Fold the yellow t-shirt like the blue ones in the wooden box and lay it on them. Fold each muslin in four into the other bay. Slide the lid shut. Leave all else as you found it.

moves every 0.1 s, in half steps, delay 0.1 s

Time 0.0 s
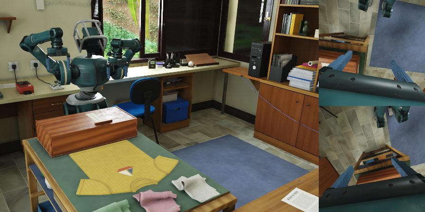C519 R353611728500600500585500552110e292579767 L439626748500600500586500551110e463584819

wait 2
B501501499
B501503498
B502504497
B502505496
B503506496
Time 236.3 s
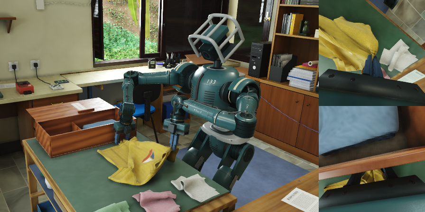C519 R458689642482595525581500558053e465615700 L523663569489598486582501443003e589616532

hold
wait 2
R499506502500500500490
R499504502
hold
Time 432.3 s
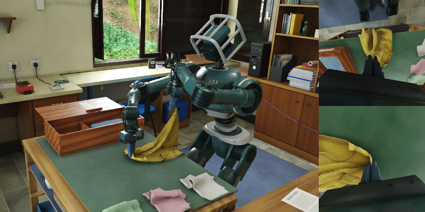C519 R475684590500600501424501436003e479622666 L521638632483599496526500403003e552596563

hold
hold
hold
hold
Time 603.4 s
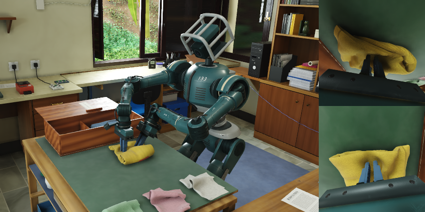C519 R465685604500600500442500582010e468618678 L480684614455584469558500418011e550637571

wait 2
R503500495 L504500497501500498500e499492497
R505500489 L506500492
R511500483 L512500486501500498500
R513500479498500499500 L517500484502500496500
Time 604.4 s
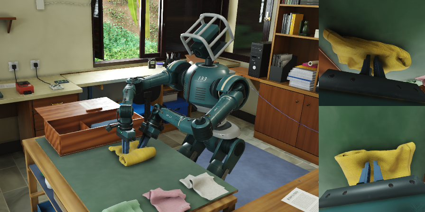C519 R469685597500600500442500582010e473619671 L485684609458586470558500419011e556636566

R515502474 L521500477502500496500
R518502473 L521500477502500496500
R518500473 L521500477502500496500
R516500472 L521502477
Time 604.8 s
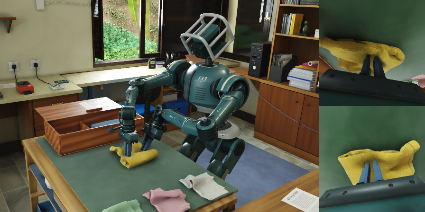C519 R473685592500600500442500582010e478620665 L489684604460587471558499418011e561636562

R515502474 L521502477501500498500e525492481
R515504474 L521502477502500496500e525490481
R514504476 L518502478e524492483
R513504478 L516502481
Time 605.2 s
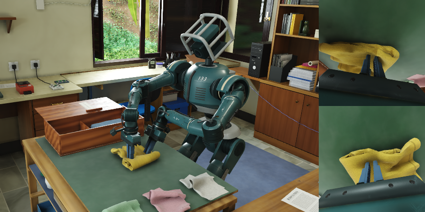C519 R476686586500600500442500582010e483620660 L494684599462588472558499418011e566634558

R511504483 L513502487
R508502488 L510502489501500498500
R504502493
hold
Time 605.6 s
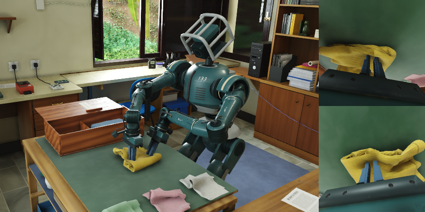C519 R478686583500600500442500582010e487620657 L496685596462588472558499418011e569634557

hold
hold
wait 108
R500490500500500500504 L500492500502500501504
R500478500500500500510 L502482501502500501509
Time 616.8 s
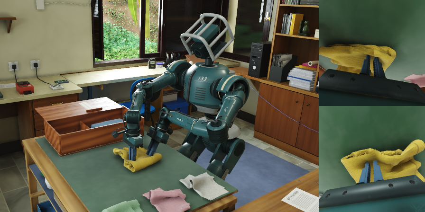C519 R478686583500600500442500582010e487620657 L496684596463589472558499418011e569634557

R499464502 L503468504
R496454503500500500508e490470502 L501460507503500499518
R491444504 L503454513504500497500
R490440506500500500509 L505450516503500495525
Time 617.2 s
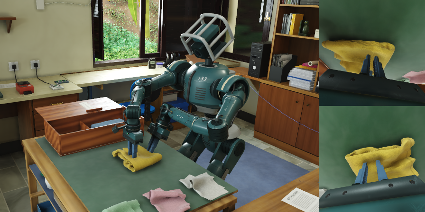C519 R477677583500600500442500582028e485615658 L497677597463589474558501418017e568631556

R487438509 L507446521504500493500
R483442512500502500509 L506446528506500492515e478472504
R481446511 L507452530506500492500e473470509
R481452511501500498504 L508458529506500492504
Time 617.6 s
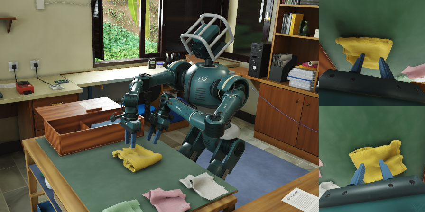C519 R474664585500600499443500582046e482608660 L498666602467592477558500418046e563625557

R484462510 L506466523505500494500
R488474505 L504476518504500493500
R494488504 L504488511
R497496501
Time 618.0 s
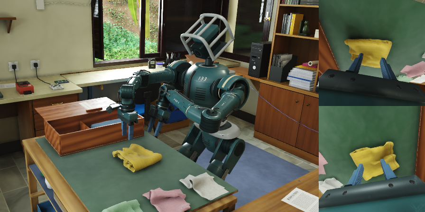C519 R471657587501600500443501582050e481605661 L500659607472594480558500418050e560622559

L500500500
hold
L497500501
R495502506500498500500 L489502508500498500500
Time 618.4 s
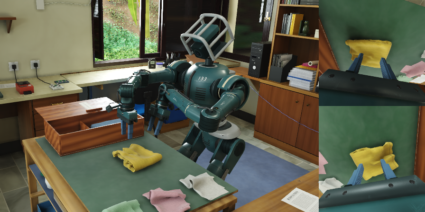C519 R471657587501600500443501582050e481605661 L500659607472594480558500418050e560622559

R486506515501496503497 L479506514501498498497
R478510522 L469510522502496496500
R475514528500496500500 L461514529504494497500
R472520533500494500497 L455518531503494499500
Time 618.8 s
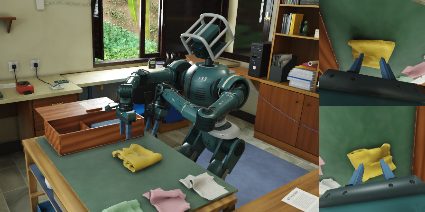C519 R468658590499600500441500581047e478606664 L496660610474594480559500419047e555623562

R469526534500492500495e471504535 L453522530503494499495
R471530530500492500500e476510526 L454526528504494497500
R474530525500494500500e481514524 L456530525502494496500
R478536522500494500500 L461532519501494498500
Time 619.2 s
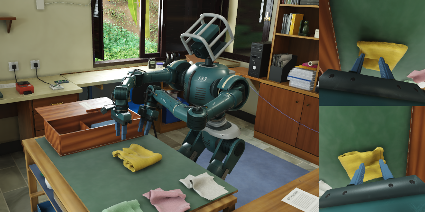C519 R462664597500600500436500577042e472608672 L485666617477596482564500423042e545625572

R477538520500494500497 L464534513503496499497
R480542517502494501500 L466538510503496499500
R482548513502494501500 L470544507504494497500
R486554511500494500500 L473548504503494499500
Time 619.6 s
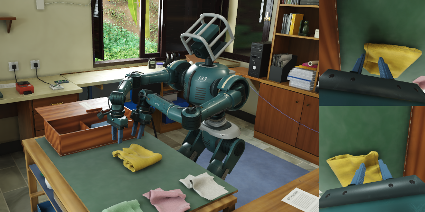C519 R457673601499600500433499574039e470613675 L477674620480596482566500425039e541629578

R489558508 L479550501500496500500
R494556504 L488548501500498500500
R497548501 L496542498
R500536500 L499532497e503508499
